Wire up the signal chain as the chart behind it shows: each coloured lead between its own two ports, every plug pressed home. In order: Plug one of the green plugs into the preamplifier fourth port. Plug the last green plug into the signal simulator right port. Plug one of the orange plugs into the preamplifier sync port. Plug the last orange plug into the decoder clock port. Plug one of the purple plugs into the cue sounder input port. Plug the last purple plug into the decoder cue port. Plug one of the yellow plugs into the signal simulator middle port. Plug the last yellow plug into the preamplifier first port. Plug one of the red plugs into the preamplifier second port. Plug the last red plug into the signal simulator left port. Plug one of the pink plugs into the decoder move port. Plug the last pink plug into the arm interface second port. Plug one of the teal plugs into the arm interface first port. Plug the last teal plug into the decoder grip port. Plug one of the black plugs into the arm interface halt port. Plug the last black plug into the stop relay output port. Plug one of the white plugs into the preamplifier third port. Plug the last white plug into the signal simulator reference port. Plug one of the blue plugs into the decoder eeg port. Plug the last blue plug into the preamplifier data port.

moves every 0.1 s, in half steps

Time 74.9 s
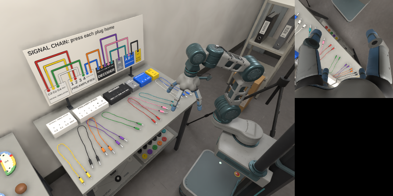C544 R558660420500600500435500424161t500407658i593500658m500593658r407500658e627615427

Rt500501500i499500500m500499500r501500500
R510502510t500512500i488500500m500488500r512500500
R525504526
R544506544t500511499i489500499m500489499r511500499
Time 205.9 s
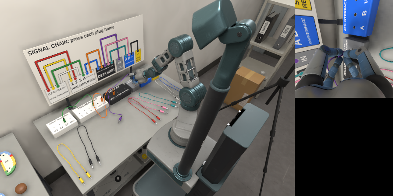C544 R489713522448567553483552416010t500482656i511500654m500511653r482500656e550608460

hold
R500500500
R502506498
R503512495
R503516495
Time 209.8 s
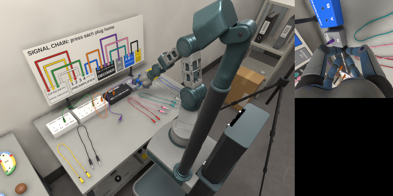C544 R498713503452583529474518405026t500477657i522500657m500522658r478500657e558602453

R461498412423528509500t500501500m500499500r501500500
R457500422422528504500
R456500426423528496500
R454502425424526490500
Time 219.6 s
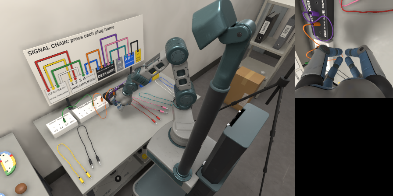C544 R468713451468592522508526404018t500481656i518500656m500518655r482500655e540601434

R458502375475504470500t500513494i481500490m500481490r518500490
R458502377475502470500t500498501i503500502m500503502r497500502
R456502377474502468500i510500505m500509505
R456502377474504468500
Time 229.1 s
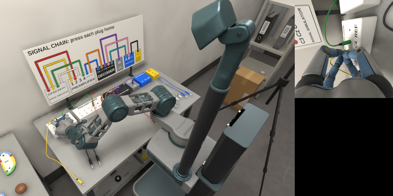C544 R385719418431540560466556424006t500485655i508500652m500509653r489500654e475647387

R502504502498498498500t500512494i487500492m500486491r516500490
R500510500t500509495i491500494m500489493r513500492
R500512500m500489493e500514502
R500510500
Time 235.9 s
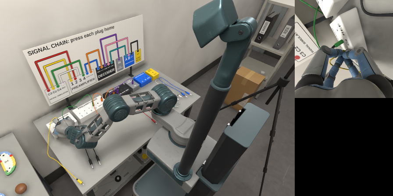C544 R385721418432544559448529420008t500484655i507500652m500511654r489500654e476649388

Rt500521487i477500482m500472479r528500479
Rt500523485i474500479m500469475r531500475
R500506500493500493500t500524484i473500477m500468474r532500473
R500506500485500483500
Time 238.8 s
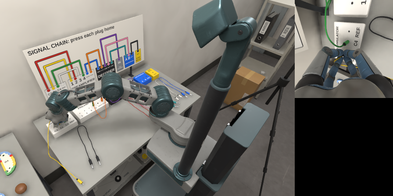C544 R384716420469591527502529404007t500485658i511500660m500510660r483500658e470633407

R502512500i492500498m500495498r501500500
R502518500t500511494i480500487m500479487r518500490
R504522501t500522487i464500472m500463473r533500478
R504526499t500527482i459500464m500458464r540500470
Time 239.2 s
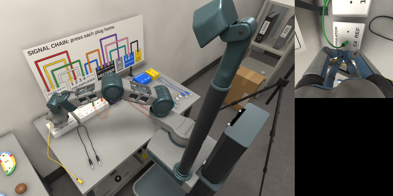C544 R384718420468591527502529404002t500487656i508500659m500508659r485500657e470634407

R504530499498500498500t500522486i463500470m500462470r535500475
R504528501t500522486i463500469m500461469r535500475
Rt500522486i462500468m500460468r536500474
Rt500523485i461500466m500459466r537500472
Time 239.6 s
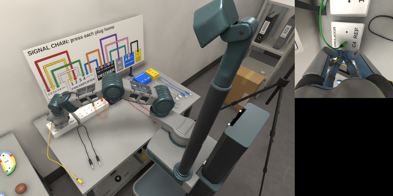C544 R384719420468591527501529404002t500488655i508500659m500509659r485500657e471634407

hold
Rt500524484i459500464m500457464r539500471
R502514500t500522486i463500469m500461468r535500474
R502504500500500498500t500510494i481500484m500479484r521500487
R502498500500500500500t500497500i504500496m500503496r502500498
R502494500t500492502i512500499m500511499r494500501
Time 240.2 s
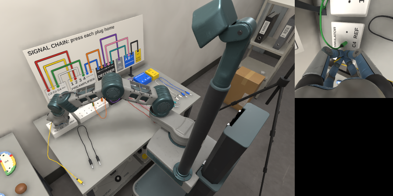C544 R384719420468591527502529404005t500487656i510500657m500510658r485500657e471633407

R502490498t500492502r494500501
R505486497t500493502m500508501r495500501e508498502
R515484487t500497500r496500500
R532478476t500501500r497500500
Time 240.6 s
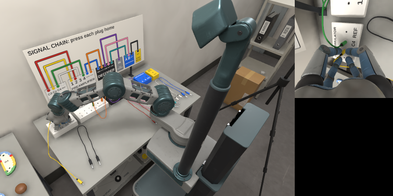C544 R386717419468591527502529404023t500478658i520500657m500520658r479500658e473632407

R548470457498500498500t500501500r499500500
R562464439493498493500t500501500r501500500
R566472418489496483500r502500500
R564486399484496476500
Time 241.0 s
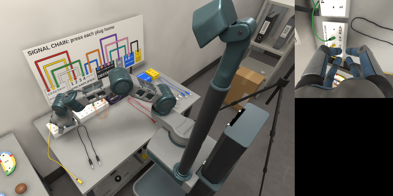C544 R398710407472593522504525403022t500479658i520500657m500521658r478500657e481624405

R558500385480494469500
R553508382476492467500
R551510384475492464500
R549512381473492464500
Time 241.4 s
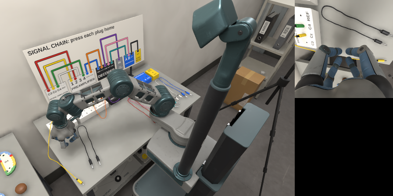C544 R410711382493599507512508401022t500479657i520500657m500521658r479500657e479623399

R549516381473492464500
R551516384475492464500
R550520388476492468500
R547526391477492473500
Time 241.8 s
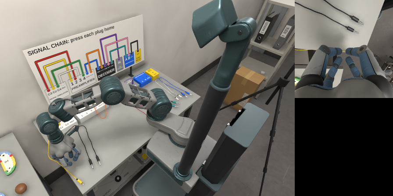C544 R421714357516598490517488402022t500479657i520500657m500521658r479500657e471628392

R542528407482496478500
R534524425489498485500
R522518452493498493500
R513510478
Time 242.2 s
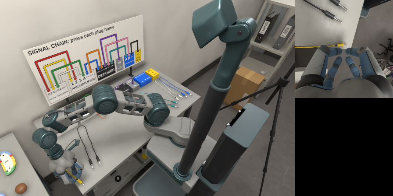C544 R428719340527595483518478404022t500479657i520500657m500521658r479500657e466632384

R503504495
hold
hold
R503520507494500491500
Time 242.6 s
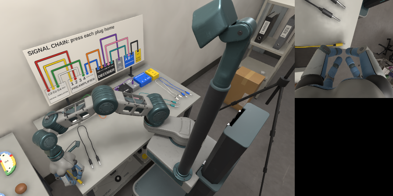C544 R428720340527595482518477404022t500479657i520500657m500521658r479500657e466632383

R505538513489500483500
R505546515488500479500
R506542511486500479500
R506540509487500483500
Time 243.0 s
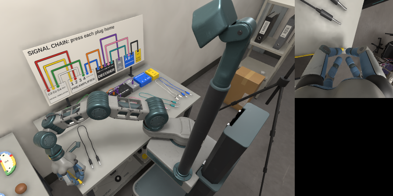C544 R430728342540588475514467407022t500479657i520500657m500521658r479500657e458643384

R507538507494500491500
R505530505
R502514502
hold
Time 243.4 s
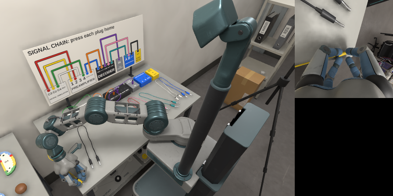C544 R431733343543586472513463408021t500481657i520500657m500521658r481500657e456649384

R500506498t500498501r498500501
Rt500499500i498500499m500497499r501500500
Rt500505498i489500495m500489495r509500496
Rt500510495i482500491m500481490r516500492
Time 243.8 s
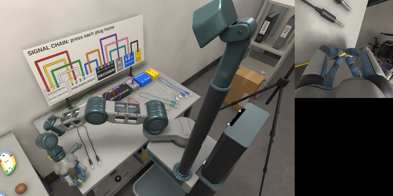C544 R431733343543586472513464408016t500482656i517500656m500517656r483500656e456649384

Rt500513494i480500489m500480489r520500489
Rt500511495i487500493m500487493r518500490
Rt500509495i490500494m500490494r516500491
Rt500514493i484500490m500483490r522500487
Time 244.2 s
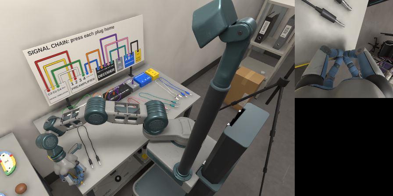C544 R431733343543586472513464408006t500484655i510500653m500510653r485500655e456650384

Rt500522485i472500478m500472478r534500474
Rt500524484i470500476m500470476r536500472
Rt500523485i471500477r535500473
Rt500517490i478500484m500478484r527500481
Rt500518489i476500482m500476482r528500479
Rt500520487i473500478m500472478r532500475
Rt500522486i471500476m500470476r534500473
hold
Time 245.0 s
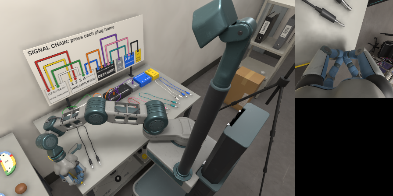C544 R431733343543586472513464408003t500487654i509500652m500508652r487500654e456649384

R500500500
R499486506
R497462514502500502500t500519488i474500480m500474480r530500477
R494438531504500509500t500514492i481500487m500481487r523500484
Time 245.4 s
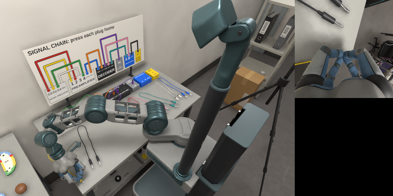C544 R430728345542587473513465407003t500486654i509500652m500508652r487500654e456647384

R493420556510500519500t500509496i489500493m500489493r516500491e543398550
R488410577515500528500i488500492m500487492r517500490e567388561
R488406585517498534500t500513493i483500489m500483489r521500487e589398565
R486408589521498539500t500516490i479500485m500479485r525500482e600412559
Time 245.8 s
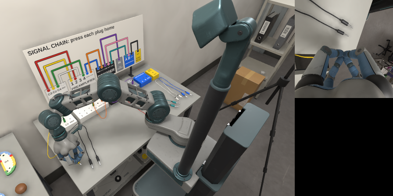C544 R427710361523596483520478404004t500486655i509500653m500509653r487500655e469626396

R485408591524498542500t500518489i475500482m500475482r529500479e611422547
R487408591527496546500t500521486i472500478m500472478r532500475
R488408589529496549500t500522485i470500476m500470476r534500473
R487408591530498551500
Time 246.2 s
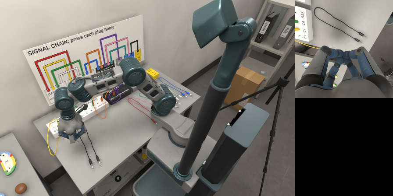C544 R423691381489599500524503403003t500486654i508500652m500508652r488500654e492611405

R485410593532498554500
R485412593532498554500
R483412592532498552500
R480418596530498551500
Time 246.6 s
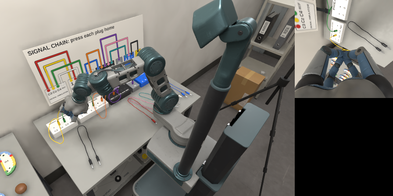C544 R419672402454586520519532407003t500486654i508500652m500508652r488500654e511602411

R477428599531498549500
R473446609527500546500
R466466615526498544500
R461486621522498541500
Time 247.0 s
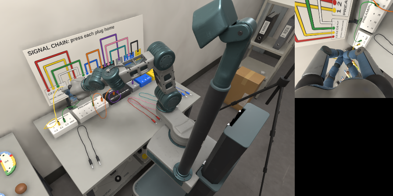C544 R412662426429562534506553416003t500486654i508500652m500508652r488500654e522599419

R461502621519498537500
R466538605514498530500
R473578582510498520500
R486610548
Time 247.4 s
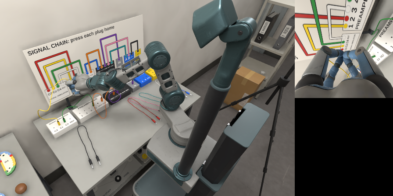C544 R406671447419545538497562421003t500486654i508500652m500508652r488500654e518602424

R497626514501500504500
R506634493e425554476
R510636484i471500477m500471476r533500474e426566471
R513628484t500517490i478500484m500477484r527500481
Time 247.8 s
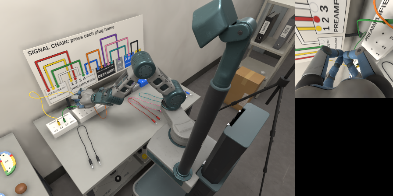C544 R408699446419544538496562421003t500486654i508500652m500508652r488500654e504613420

R516614483t500513493i483500489m500483489r521500487
R511592484t500509495i489500493m500489493r515500491
R508568489t500508496i490500494m500490494r514500492
R505544495
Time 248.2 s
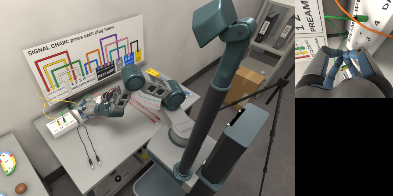C544 R410716443419544538496562421005t500486655i509500653m500509653r487500655e493626414

R502524498
R500512500
R500510500
R500510500
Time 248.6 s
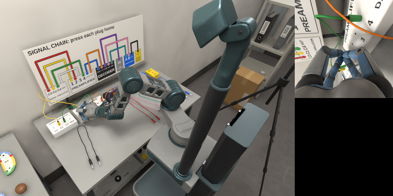C544 R410719443419544538496562421005t500486655i509500653m500509653r487500655e491629413

R500510500
R500510500t500509495i488500493m500488493r515500491
Ri489500493
Rt500512493i485500490m500484490r519500488
Rt500515491i481500486m500480486r523500484
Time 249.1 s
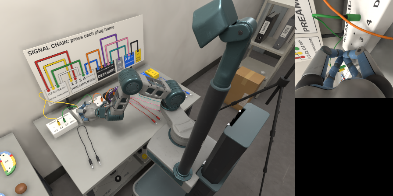C544 R410720443419543538496562421004t500486655i509500652m500509653r487500655e490630413

Rt500517489i477500483m500477483r527500481
R502504500t500521486i472500478m500472477r532500475
R502510500t500523484i470500476m500470475r534500472
R504514501
R504518501
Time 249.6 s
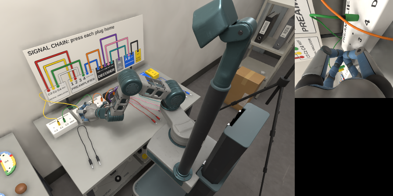C544 R410721443418543538496562421004t500486655i508500652m500509652r487500655e489631412

R504514501t500522486i472500478m500471477r533500474
Rt500514492i482500488m500482488r523500485
R504508501t500501499i501500500m500501500r504500497
R504502501t500494503i512500505m500511505r493500503
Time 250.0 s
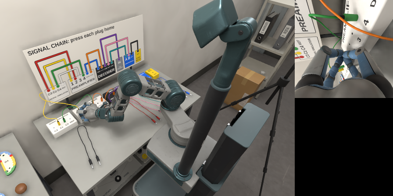C544 R410722443418543538496562422007t500485655i509500653m500511654r487500655e489632412

R502494502496500491500t500493503i513500505m500511504r491500503
R496482507488500471500t500493503i514500505m500508503r491500503
R490474510479500453500t500497501i511500504r496500501
R487474503473498443500t500499500i503500501
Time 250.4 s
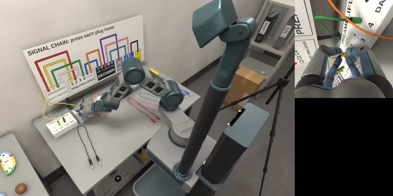C544 R410719444431565534508553416023t500478658i523500658m500520657r479500658e493620419

R487478501472496439500t500506500i495500500m500496501r505500500
R487480503472494439500i493500499m500496500
R489482504476494446500t500506500i494500500m500495500r505500500
R493488503486496469500t500506500i494500500m500494500r505500500
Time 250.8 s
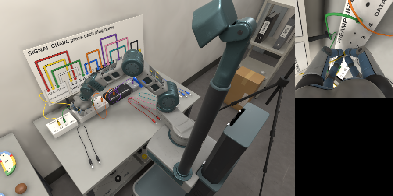C544 R408716445461590519527531409012t500485658i517500658m500516658r484500658e492615428

Rt500506500i494500500m500495500r505500500
R502500500498500498500i494500500m500495500r505500500
Rt500500499i494500500m500494500r500500499
Ri494500499m500494500r500500499
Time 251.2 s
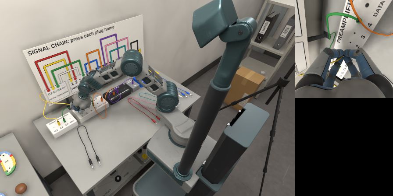C544 R408716445463591517528529409005t500487658i512500659m500511659r485500658e491616428

R500504500i493500499m500499499
R500510500i492500498
R500516500t500504498i493500496m500493497r504500498
R502520500t500508496i489500493m500487494r511500495
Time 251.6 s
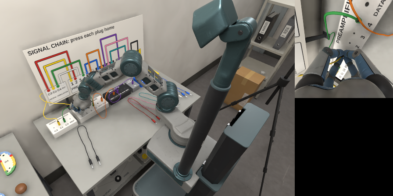C544 R408717445463591517528529409006t500486658i510500659m500511658r484500658e491616428

R504522499i488500492m500485493r513500494
R504528499t500508496i486500492m500485492
R504530499t500508496m500485492r513500493
R502524498t500507497i488500493m500486493r511500494
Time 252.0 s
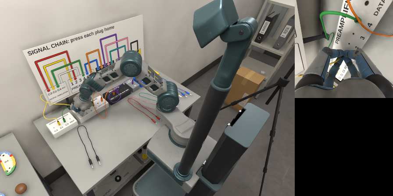C544 R408719445462591518528530409004t500487657i510500658m500510658r485500657e490617428

Rt500505498i490500495m500489495r509500496
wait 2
R502510498500500498500i491500495m500490495r509500496
R500500500500500500500t500501499i497500497m500496497r504500498
R500496500t500495499i506500498m500506498r498500499
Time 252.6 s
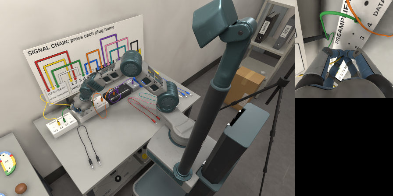C544 R408719445462591518527530409005t500486657i510500658m500511658r484500658e491616428

R500494500t500492500i511500499m500511499r494500500
R505490497t500493501r494500500
R511486494t500496501
R527480487r498500500
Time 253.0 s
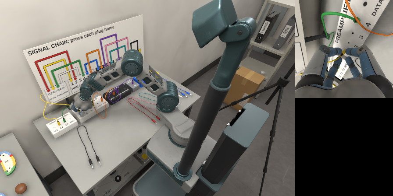C544 R409717444462591518528530409023t500479658i520500657m500521657r479500658e492615428

R547476481
R570468476497500493500
R592466478494500489500
R612476492493498482500
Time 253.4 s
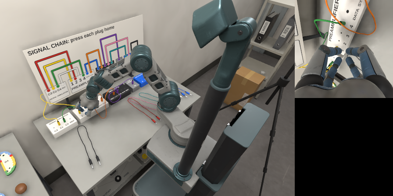C544 R423711439465592516529527408024t500478658i521500657m500521658r478500657e504607427

R625490509491496476500
R627500520488496471500
R627506526486496467500
R627508528487496465500
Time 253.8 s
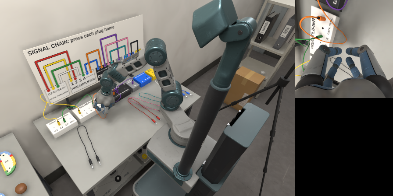C544 R450710442482598509535515407024t500478658i521500657m500522658r478500657e519602432

R627508528485496464500
R627508528485496462500e539500530
R626508530485496462500
R626508530483496462500
